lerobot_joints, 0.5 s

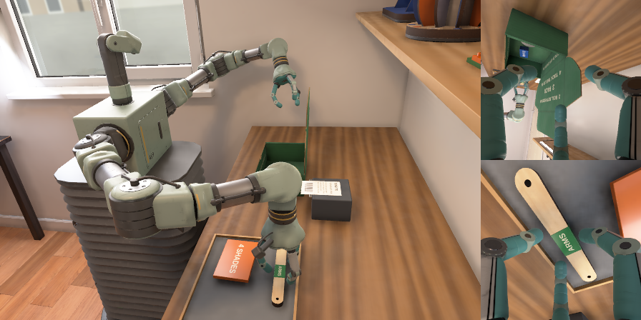R joints 99 50 -100 84 -117 105 60, 548 -351 31, 0 0 -100, -51 86 0, 52, tips 0 -34 147, 30 17 147, -30 17 147. L joints 118 66 -104 82 -78 93 46, 529 357 211, 25 -59 -77, 59 72 -36, 68, tips 0 42 146, 36 -21 146, -36 -21 146. Torso joints 243. Base. Camera 596 -934 622, -19 87 -46, 98 18 -7
{"right_j1.pos": 98.7, "right_j2.pos": 50.2, "right_j3.pos": -100.4, "right_j4.pos": 84.1, "right_j5.pos": -117.2, "right_j6.pos": 104.8, "right_j7.pos": 59.7, "right_grip.pos": 37, "right_thumb_x.pos": 0.0, "right_thumb_y.pos": -34.0, "right_thumb_z.pos": 146.8, "right_index_x.pos": 29.6, "right_index_y.pos": 17.2, "right_index_z.pos": 146.8, "right_middle_x.pos": -29.5, "right_middle_y.pos": 16.9, "right_middle_z.pos": 146.6, "left_j1.pos": 118.1, "left_j2.pos": 66.2, "left_j3.pos": -103.5, "left_j4.pos": 81.9, "left_j5.pos": -77.7, "left_j6.pos": 93.0, "left_j7.pos": 45.8, "left_grip.pos": 48, "left_thumb_x.pos": 0.0, "left_thumb_y.pos": 42.2, "left_thumb_z.pos": 146.4, "left_index_x.pos": 36.2, "left_index_y.pos": -21.1, "left_index_z.pos": 146.2, "left_middle_x.pos": -36.1, "left_middle_y.pos": -21.0, "left_middle_z.pos": 146.3, "t1.pos": 243.4, "forward.pos": 0.0, "left.pos": 0.0, "turn_left.pos": 0.0}

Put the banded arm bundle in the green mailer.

{"right_j1.pos": 97.7, "right_j2.pos": 50.2, "right_j3.pos": -100.2, "right_j4.pos": 84.1, "right_j5.pos": -117.3, "right_j6.pos": 103.8, "right_j7.pos": 60.1, "right_grip.pos": 32, "right_thumb_x.pos": 0.0, "right_thumb_y.pos": -28.0, "right_thumb_z.pos": 146.8, "right_index_x.pos": 24.5, "right_index_y.pos": 14.2, "right_index_z.pos": 146.8, "right_middle_x.pos": -25.6, "right_middle_y.pos": 15.0, "right_middle_z.pos": 146.6, "left_j1.pos": 118.1, "left_j2.pos": 66.2, "left_j3.pos": -103.5, "left_j4.pos": 81.9, "left_j5.pos": -77.7, "left_j6.pos": 92.9, "left_j7.pos": 45.8, "left_grip.pos": 48, "left_thumb_x.pos": 0.0, "left_thumb_y.pos": 42.4, "left_thumb_z.pos": 146.4, "left_index_x.pos": 36.5, "left_index_y.pos": -21.4, "left_index_z.pos": 146.3, "left_middle_x.pos": -36.3, "left_middle_y.pos": -21.3, "left_middle_z.pos": 146.3, "t1.pos": 243.4, "forward.pos": 0.0, "left.pos": 0.0, "turn_left.pos": 0.0}
